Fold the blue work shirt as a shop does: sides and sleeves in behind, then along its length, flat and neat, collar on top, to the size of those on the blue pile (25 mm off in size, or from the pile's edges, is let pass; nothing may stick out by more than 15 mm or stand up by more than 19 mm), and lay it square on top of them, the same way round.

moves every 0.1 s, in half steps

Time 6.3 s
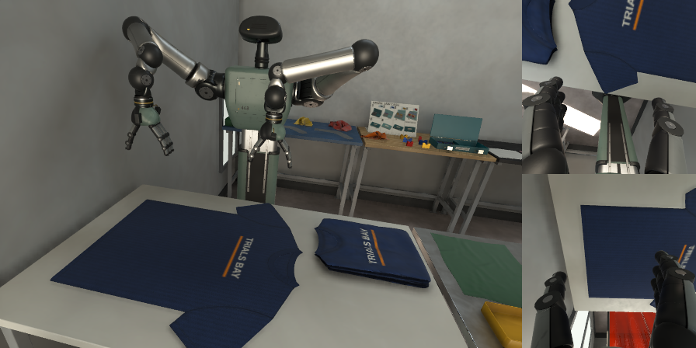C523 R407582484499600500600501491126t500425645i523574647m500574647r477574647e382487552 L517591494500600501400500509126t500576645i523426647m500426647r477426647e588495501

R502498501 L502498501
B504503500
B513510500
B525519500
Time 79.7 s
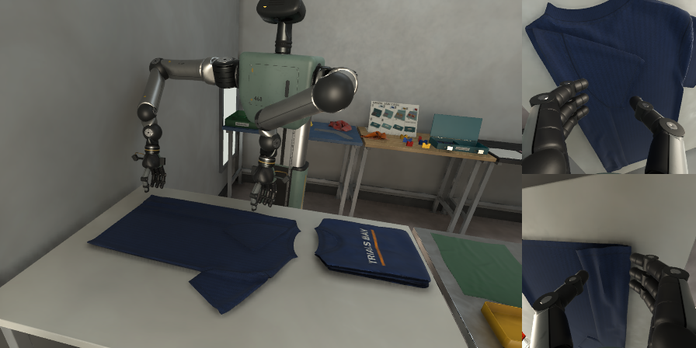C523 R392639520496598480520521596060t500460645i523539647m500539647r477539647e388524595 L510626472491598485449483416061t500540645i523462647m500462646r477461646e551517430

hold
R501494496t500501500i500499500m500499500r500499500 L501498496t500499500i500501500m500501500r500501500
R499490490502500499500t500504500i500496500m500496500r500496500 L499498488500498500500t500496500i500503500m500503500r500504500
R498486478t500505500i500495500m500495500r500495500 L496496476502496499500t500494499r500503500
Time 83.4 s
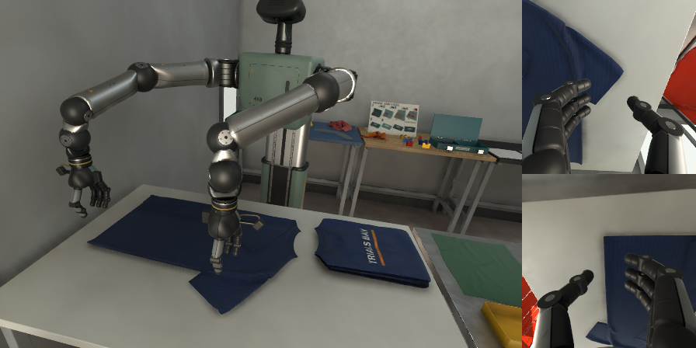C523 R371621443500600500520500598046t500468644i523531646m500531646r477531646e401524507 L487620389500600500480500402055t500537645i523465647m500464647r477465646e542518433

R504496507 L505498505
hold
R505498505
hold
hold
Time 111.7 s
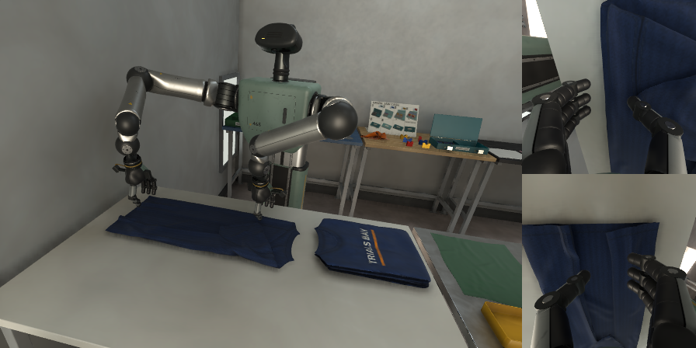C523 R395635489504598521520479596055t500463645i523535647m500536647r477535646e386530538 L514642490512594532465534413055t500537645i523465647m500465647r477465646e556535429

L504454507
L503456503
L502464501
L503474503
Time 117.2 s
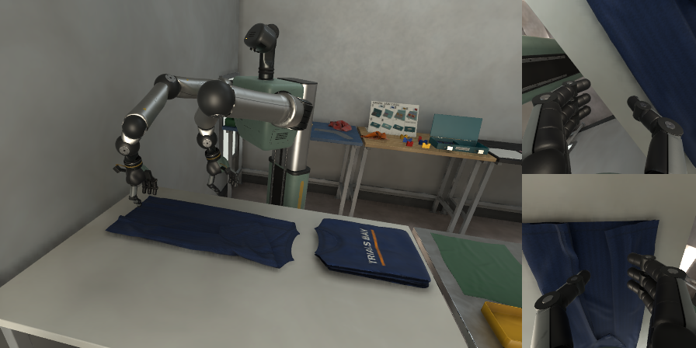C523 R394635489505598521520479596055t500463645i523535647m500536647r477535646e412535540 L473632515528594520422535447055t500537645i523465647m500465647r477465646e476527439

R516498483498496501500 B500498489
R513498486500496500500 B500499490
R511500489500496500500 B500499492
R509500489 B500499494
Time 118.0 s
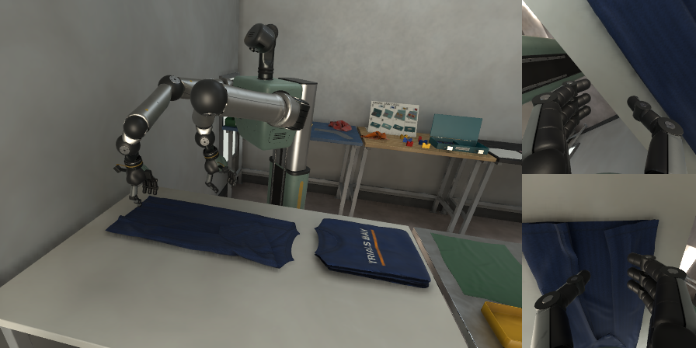C523 R395635490505598520520479596055t500463645i523535647m500536647r477535646e415536540 L471632517529594518420534450055t500537645i523465647m500465647r477465646e471527442

hold
hold
hold
R501498504500502500500 L498498499
R502498506500506500500 L494498491499502502500
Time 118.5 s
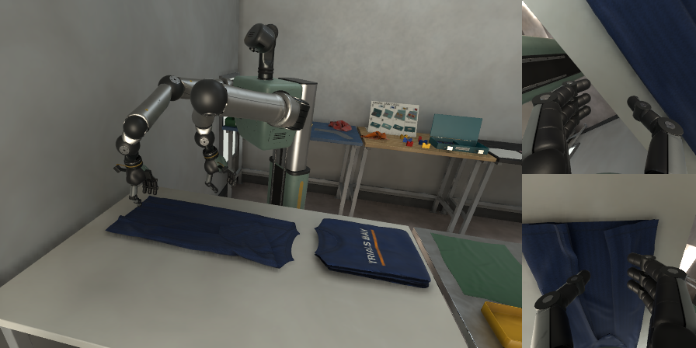C523 R394635490505598521521479595055t500463645i523535647m500536647r477535646e416537540 L471632516529594518420534450055t500537645i523465647m500465647r477465646e471527442

R504500505499510502500e499494502 L485496483499506502500
R504500507499512502500 L479494477499508502500
R503498510499518502500 L473494468497508505500
R503500510497522503500 L467494461498510507500
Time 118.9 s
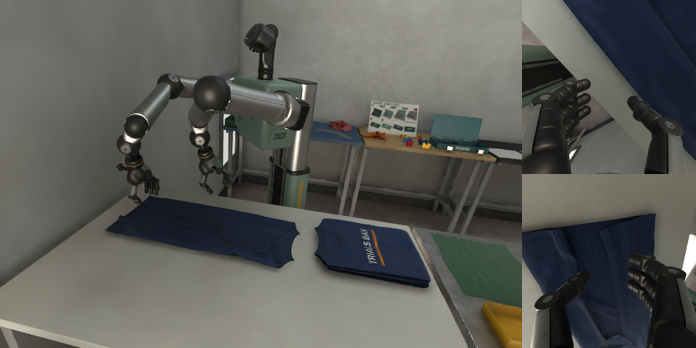C523 R395636491505598519533481592055t500463645i523535647m500536647r477535646e414535542 L465631510527595516416531455055t500537645i523465647m500465647r477465646e473525440

R505500511497524503500 L462494459498512507500
R505500511499524502500e491496511 L460494459497512505500
R503500512499524504500e492490510 L460494459495512505500
R505500511497524505500e489496513 L462496459496512507500
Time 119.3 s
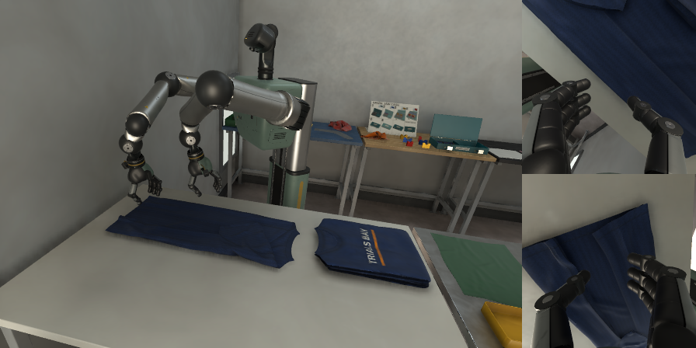C523 R396636493506599516550483585055t500463645i523535647m500536647r477535646e410534546 L456630500524596511411527462055t500537645i523465647m500465647r477465646e475522439

R505500511497524503500 L460496461496512507500
R503500512499524502500 L458496462498512507500
R503502510499524502500 L458496462498512507500e502484506
R505502511497524503500 L458496460496512507500
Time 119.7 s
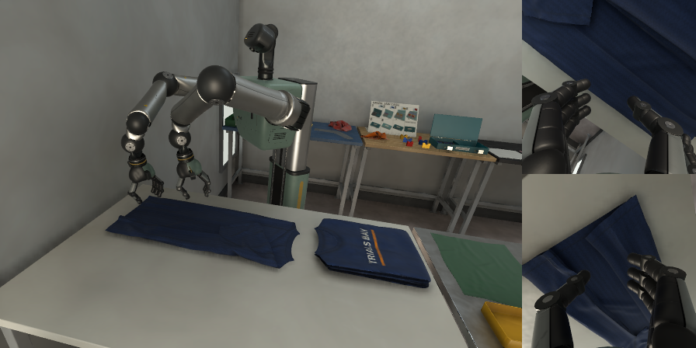C523 R396637494507599514563485576055t500463645i523535647m500536647r477535646e407535550 L448630492521597508407522469055t500537645i523465647m500465647r477465646e476519440

R505500511497524503500 L459498464496512507500
R505500511499524502500e491498513 L459498464498510507500
R505500509499524502500e494492510 L459498464498510507500
R505500509497524505500e493494512 L457498464496512507500
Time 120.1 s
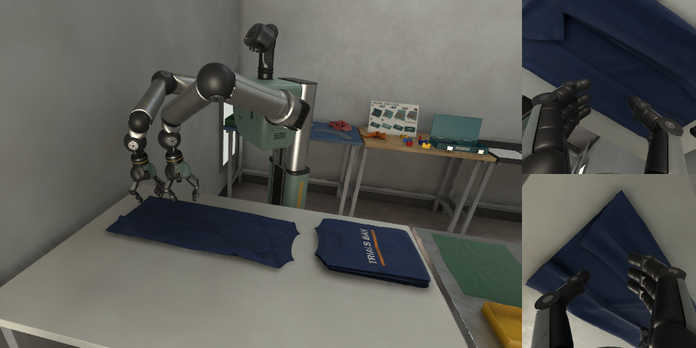C523 R397637496507599510578489561055t500463645i523535647m500536647r477535646e404534554 L437630483516599504404516478055t500537645i523465647m500465647r477465646e476517441

R505500511497524505500 L455498465496512507500
R505500511497524503500 L458498466498510507500
R505502509499524502500 L458500466500510506500
R503502510499526502500 L455502465500510506500
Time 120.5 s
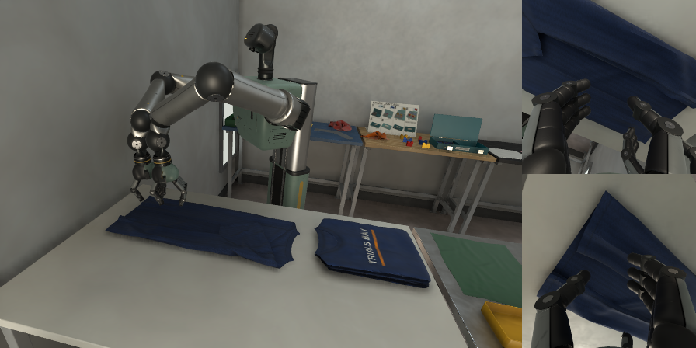C523 R398638498505600507588492546055t500463645i523535647m500536647r477535646e402534558 L426630475512599502402512486055t500537645i523465647m500465647r477465646e474517442

R505500509497524503500 L455504465499510504500
R505500511497524503500 L456506467497510505500e485524504
R505502511499524502500 L454508469498510507500
R505502509499526504500 L454510467500510506500
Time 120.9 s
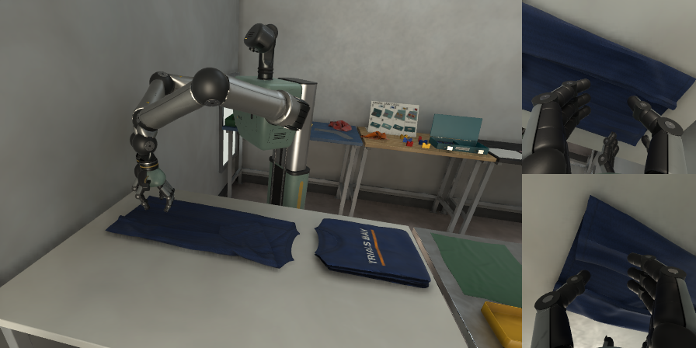C523 R399638499504600505596494528055t500463645i523535647m500536647r477535646e399536563 L416632467508600501401508494055t500537645i523465647m500465647r477465646e472520443

R505500509497524505500 L454512467500510506500
R505500509497524503500 L454512469500510506500e481534507
R505500511499524502500 L454512469500510506500e481538507
R505502511499524502500e498498507 L452516469500510506500e478530516
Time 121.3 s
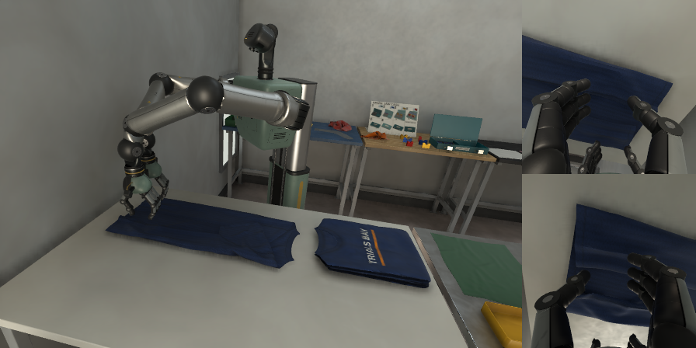C523 R400639501503600502599497510055t500463645i523535647m500536647r477535646e397537566 L405635460504600501400504502055t500537645i523465647m500465647r477465646e468526445

R505502509497524503500e500488506 L453516471498510507500e476538517
R505500509497522503500 L456514475498510507500e478540516
R505500509499520502500 L463514479499508504500
R504500507499516502500 L470510481499506504500
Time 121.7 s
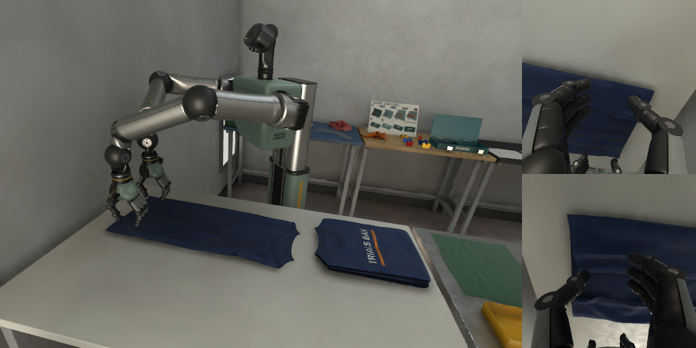C523 R400640503501600500600499494055t500463645i523535647m500536647r477535646e397536568 L395639454501600500400501509055t500537645i523465647m500465647r477465646e464532449

R503498503499510502500 L478506487499506504500
R503498503500506500500 L488502493
L498500499
hold
hold
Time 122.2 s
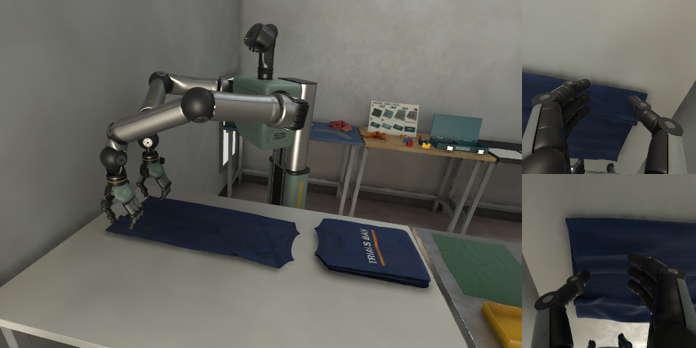C523 R400640503500600500599500490055t500463645i523535647m500536647r477535646e396536569 L393640453500600500401500511055t500537645i523465647m500465647r477465646e462534450

hold
hold
hold
R501500502 L503498503
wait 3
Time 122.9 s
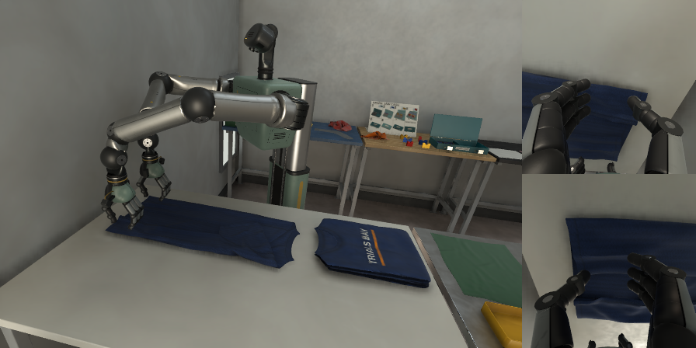C523 R400640503501600500599500490055t500463645i523535647m500536647r477535646e396536569 L393640453500600500401500511055t500537645i523465647m500465647r477465646e462534450

B501499495
B505496482
R501498504 B509493469
B510492465
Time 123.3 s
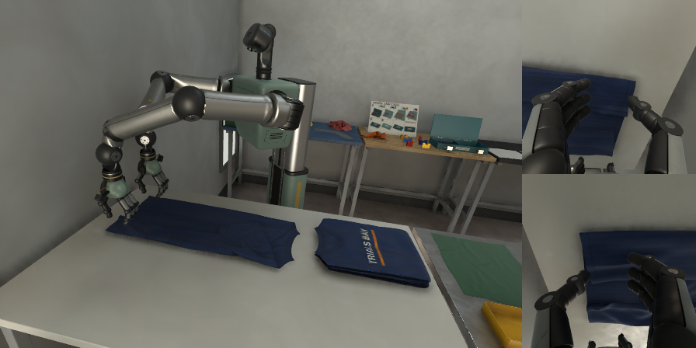C523 R394640511500600500599500483055t500463645i523535647m500536647r477535646e394536576 L383640462499600500401499517055t500537645i523465647m500465647r477465646e454534454

B508494474
L502496501
R510494497501500502500
hold
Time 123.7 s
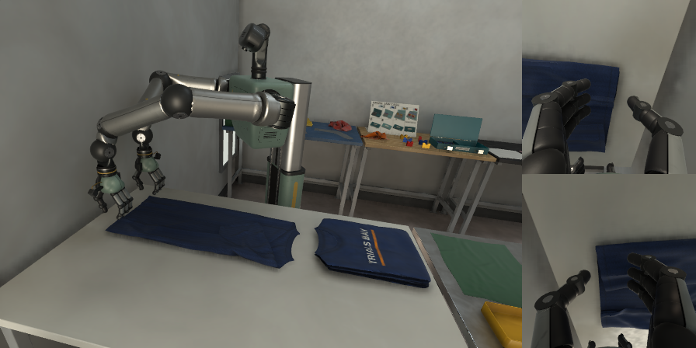C523 R390639516500600500598500480055t500463645i523535647m500536647r477535646e393536582 L378639467500600500402500520055t500537645i523465647m500465647r477465646e447534458

hold
hold
hold
hold
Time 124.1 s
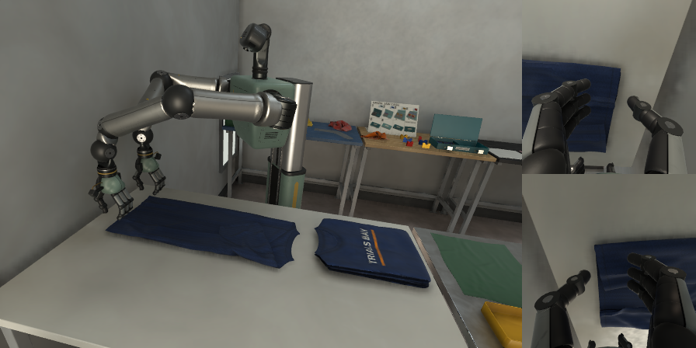C523 R390640516500600500598500480055t500463645i523535647m500536647r477535646e393536582 L378640467500600500402500520055t500537645i523465647m500465647r477465646e447534458

hold
hold
hold
R501502502 L502502501
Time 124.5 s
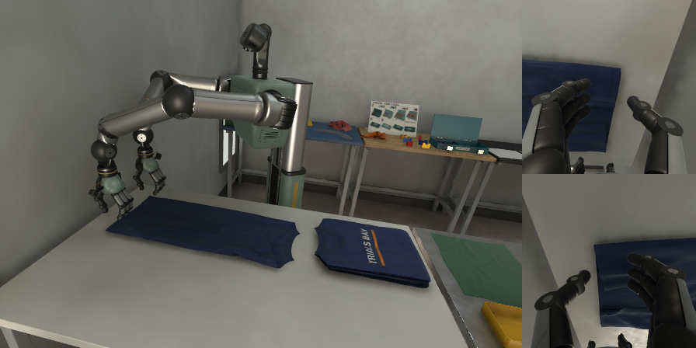C523 R390640516500600500598500480055t500463645i523535647m500536647r477535646e393536582 L378640466500600500402500520055t500537645i523465647m500465647r477465646e447534457

R501504502499500498500 L502504501499500498500
R501510502499500496500 L504510501499500496500e488526518
R500514500498500494500 L504514499498500494500e486532518
R500518500498500492500 L506520498500500492500
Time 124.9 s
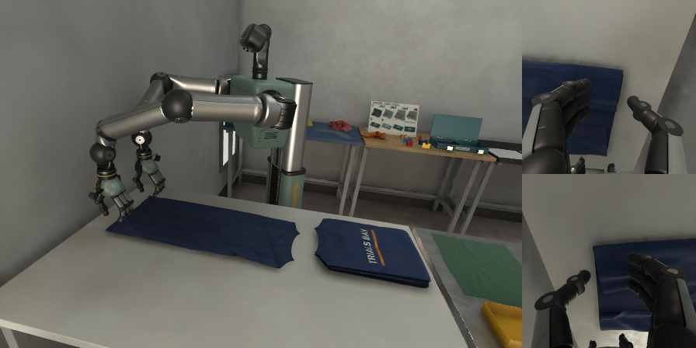C523 R390642516504600500598496480055t500463645i523535647m500536647r477535646e393538582 L378643466503600499402503520055t500537645i523465647m500465647r477465646e446538459

R498522501498500492500 L506522498500500492500
R499524502498500492500 L504526501498500492500
R501522502498500492500 L504526501498500492500
R502522501498500494500 L502522501498500494500
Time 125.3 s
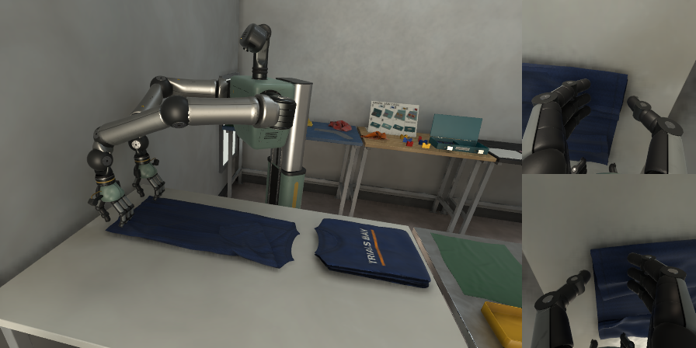C523 R390648516509600498598490480055t500463645i523535647m500536647r477535646e392542583 L379648466509600498403510520055t500537645i523465647m500465647r477465646e442543466

R502522501 L502522501
R502520501 L504520501e495536518
R502516499 L506518498e495536514
R502510499 L504514499e495524514
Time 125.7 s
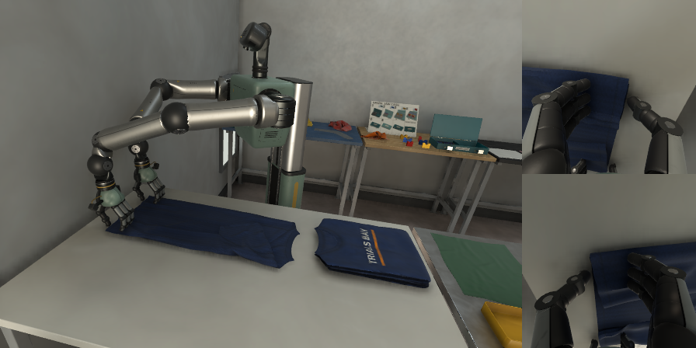C523 R390652516510599498598490480055t500463645i523535647m500536647r477535646e392545582 L379653466510599498403510520054t500537645i523465647m500465647r477465646e441549469

R502506501 L505508503
hold
R502500499
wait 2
Lt500502501
hold
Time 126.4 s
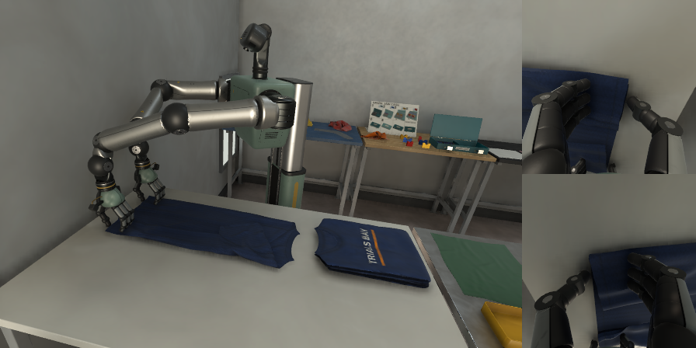C523 R390653516510600498598490480055t500463645i523535647m500536647r477535646e392546582 L379653466509600498402509520054t500536645i523465647m500465647r477465646e441550468

hold
R502502501501500502500 L506504500500500500500
R502504501501500504500 L506504500501500502500t500503500
L506504500501500502500
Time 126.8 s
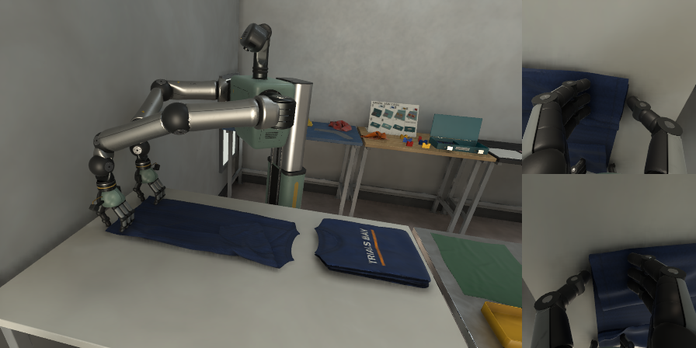C523 R390653516508600498598492480055t500463645i523535647m500536647r477535646e392546581 L379653466508600498402508520054t500537645i523465647m500465647r477465646e442549467

hold
hold
R504502501t500502500i500498500m500498500r500498500 L507502502t500500501i500502500m500502500r500501500
R506502500499500498500t500505500i500495500m500495500r500495500 L511502501499500498500t500495500i500505500m500505500r500505500
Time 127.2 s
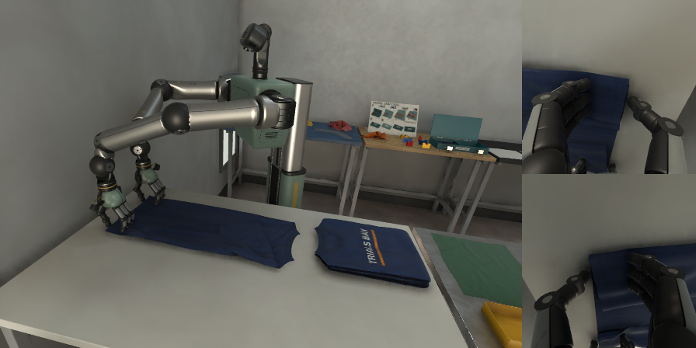C523 R390653516507600498598492480055t500463645i523535647m500535647r477535646e392546581 L379653466507600498402508520054t500537645i523465647m500465647r477465646e442549466

R510502499t500509500i500491500m500491500r500492500 L513504501t500491500i500509500m500508500r500508500
R510502499499500496500t500512500i500489500m500489500r500490500 L515504500501500496500t500488500i500511500m500511500r500511500
R510502499t500512500i500489500m500489500r500489500 L514504498t500488500i500511500m500511500r500511500
R508502500499502496500t500510500i500495500m500495500r500495500 L512504499499500496500t500490500i500506500m500505500r500505500
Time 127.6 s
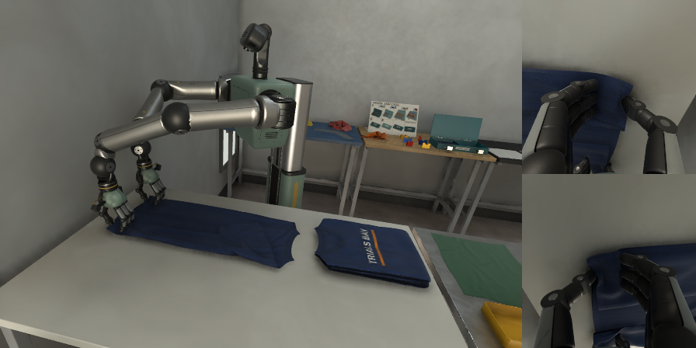C523 R392653515509600498598491480032t500473645i523523647m500524647r477524647e392546581 L381653466509600499402509520034t500527645i523477647m500476647r477476647e443548465

R508502500t500505500i500496500m500495500r500495500 L512504499499500496500t500495500i500505500m500505500r500505500
R508502500499500496500t500501500i500499500m500499500r500499500 L514504498499500496500i500501500m500501500r500500501
R510502499t500508498i500494499m500494499r500495499 L514504498499500496500t500492498i500506499m500505499r500505499
R510502499t500517494i500490497m500490497r500491497 L514504498499500496500t500483494i500510497m500509497r500509497
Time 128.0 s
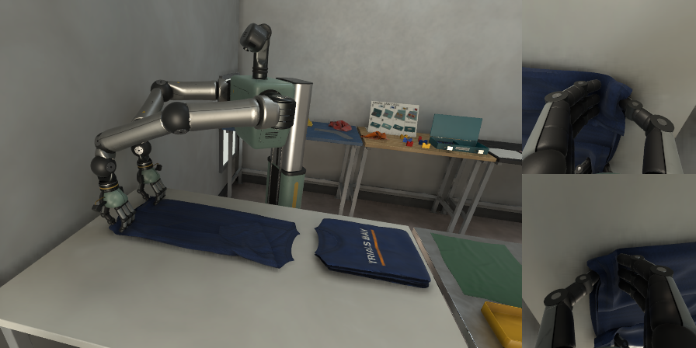C523 R393653515511599497597489480023t500479644i523519646m500520646r477520646e392546582 L382653465511599498403511520024t500522644i523481646m500480646r477480646e443548465

R508502500501500498500t500518493i500490497m500490497r500490497 L512504499499500496500t500481493i500511497m500510497r500510497
R502500501t500511496 Lt500488496i500507498
Rt500502500i500498500m500497500r500497500 Lt500498500i500503500m500503500r500502500
Rt500497503i500500501m500499501r500500501 Lt500503503i500501501m500501501r500500501
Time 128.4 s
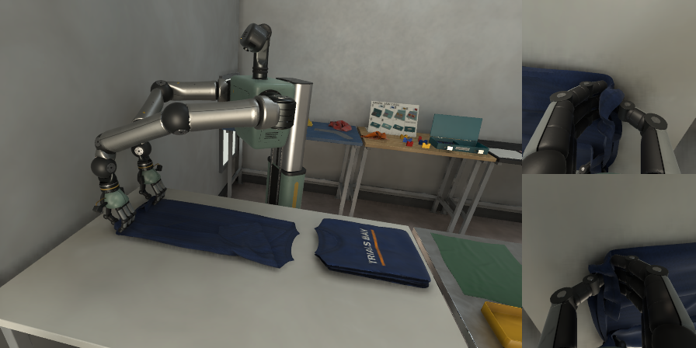C523 R394653515512599498597488480006t500490640i523512644m500513645r477513644e392547581 L383654465512599497403512520006t500510640i523488645m500486645r477487644e443549465

Rt500495503i500501501m500500501r500502502 Lt500505503i500500501m500500501
Ri500501501 Lt500505503i500499501m500500501r500499502
Rt500496502
Ri500501501m500500501
Rt500497502m500501501 Lt500503501m500500501
Rt500499501m500500501 Lt500502501i500500501
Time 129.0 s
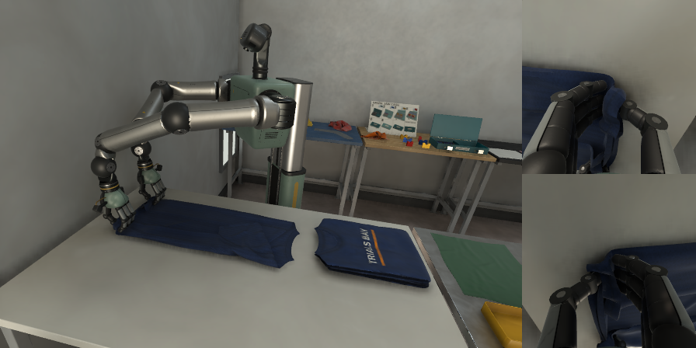C523 R394653515512599498597488480011t500484644i523513646m500514646r477514646e392547582 L383653465512599497403512520011t500514643i523487646m500486646r477487646e443548465

Rt500506498i500496499m500496499r500496499 Lt500495498i500504499m500504499r500503499
Rt500515494i500491497m500491497r500492498 L502500501t500486494i500508497m500509497r500508497
Rt500521489i500488495m500487495r500488496 Lt500479490i500512496m500512496r500511496
Ri500489496r500489496 L502500501i500510496m500511496r500510496
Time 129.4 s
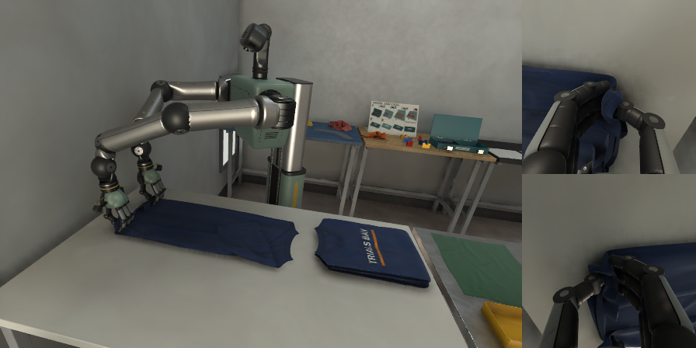C523 R394653515512599498597488480002t500491641i523507644m500512646r477508644e392547582 L383653465512599497403512520002t500508641i523494644m500488645r477493644e442548465

Rt500516492m500488496 Li500508497m500512496
Rt500516492 Lt500485492i500507497r500506498
Rr500494498
Ri500493498m500487495 Lt500485492
Rt500516491m500486495 Lr500505498
Ri500492497r500493497 Lt500484492i500507498
Rt500517491 Lm500513495
R502496501 L504496501r500505498
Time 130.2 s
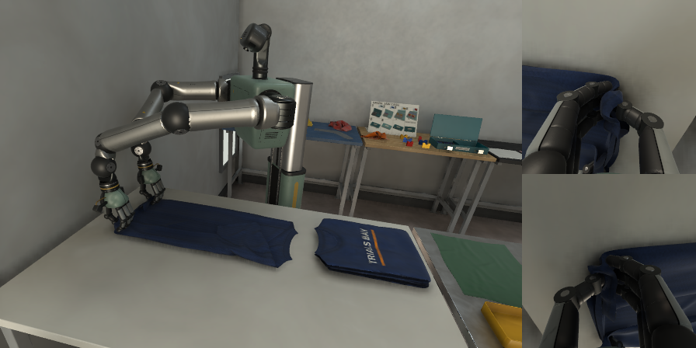C523 R394653515512599498597488480002t500492642i523505644m500512646r477506644e392547582 L383653465512599497403512520002t500507642i523495644m500488646r477495643e442548465

R504490501501500502500 L504490501501500502500i500507497m500514495r500506498
R506478500 L508478498t500484491i500507497
R510468499499500504500i500493497m500485494 L512466497501500504500i500507497m500515495
R516458500500500506500 L518458497502500506500t500484491r500505498
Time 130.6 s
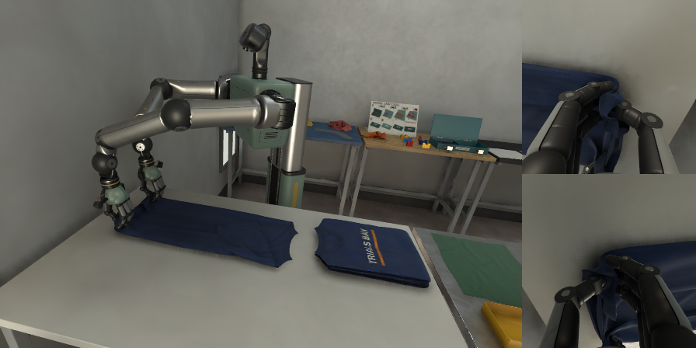C523 R395648515510599498597490480002t500493642i523504644m500513647r477505644e392544582 L384648465510599498403510520002t500506641i523498644m500487647r477497643e444545461

R520452499502500506500m500484494 L522450496m500516494
R524450498r500494498 L526448495501500504500r500505498
R526450497501500502500e505464495 L528450495
R530452496501500502500e505468495 L532452495501500502500i500505498
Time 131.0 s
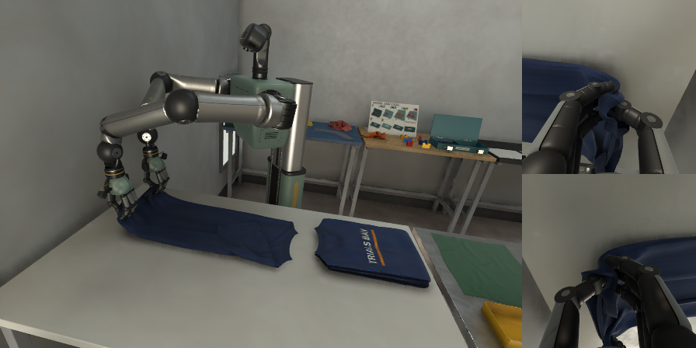C523 R400637514507600498598492480002t500493642i523503644m500513647r477504644e392537583 L389638463507600498402507520001t500506641i523499643m500487647r477497643e451536451

R534454495502500501500t500517491r500494497e506474490 L534452495
R538454496502500501500e510462485 L537454492501500502500
R540458495501500504500i500493497e514456482 L539458491
R536464494e511466487 L540464493r500505498
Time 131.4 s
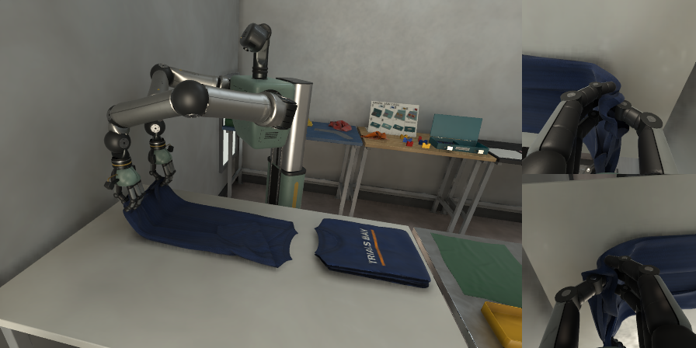C523 R408628512505600499598495480002t500493642i523503644m500513647r477504644e394529580 L397628461506600499402506520001t500506641i523500643m500487647r477497643e458529443

R532472495r500494497 L534470495501500502500m500517494
R522480498 L524480496
R515488500m500483493 L514488498
R508494500 L507492502t500484491
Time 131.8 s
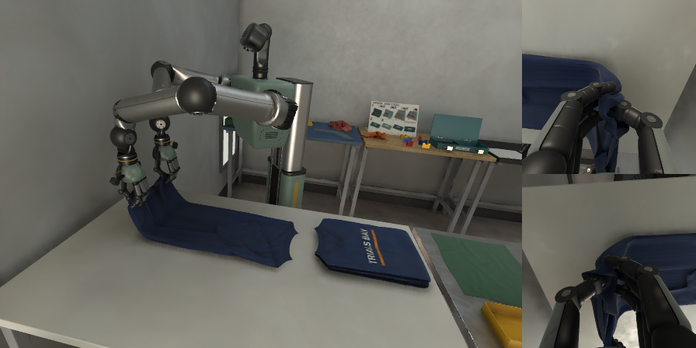C523 R412624511506600499598494480002t500493642i523503644m500513647r477504644e396526579 L401625460505600499402505520001t500506641i523501643m500487647r477498643e463526438

hold
L502498501
hold
R503498503501500502500 Lr500506498
hold
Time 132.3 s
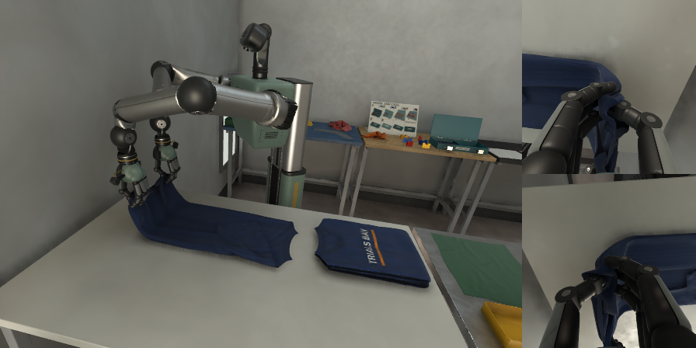C523 R413624511505600499598495480002t500493642i523503644m500513647r477504644e396526578 L402624460505600499402505520001t500505641i523501643m500487647r477498643e464526438

R501498502
Lt500484491
hold
Li500504498m500518493
hold
R503498503 L502496501
R507492502 L506492500e501494502
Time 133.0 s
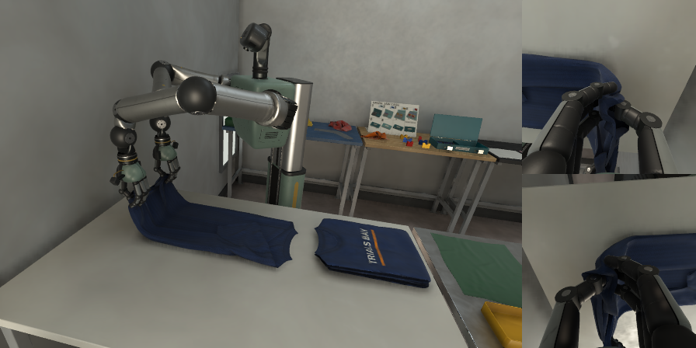C523 R412624511505600499598495480002t500493642i523503644m500513647r477504644e396526578 L402625460505600499402505520001t500505641i523502642m500487648r477498644e464526438

R513486501 L513486501e508480500
R520478499e512472491 L522476498e515472496
R531468498501500502500e519456486 L532466495501500502500e527472486
R540460495501500504500e519462485 L542456493501500504500
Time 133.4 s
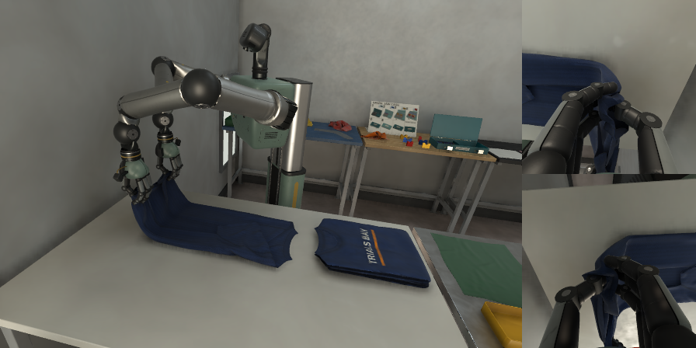C523 R416619510504600499598496480002t500493642i523503644m500513647r477504644e398520577 L406620459504600499402504521001t500505641i523502642m500487648r477498644e468520436

R548456493501500504500e518474481 L547452491
R549454491e523462479 L549450491501500502500
R550458493501500502500e532450479 L551456490501500502500e551468480
R552458492501500504500e531456477 L553456490501500502500e556462485
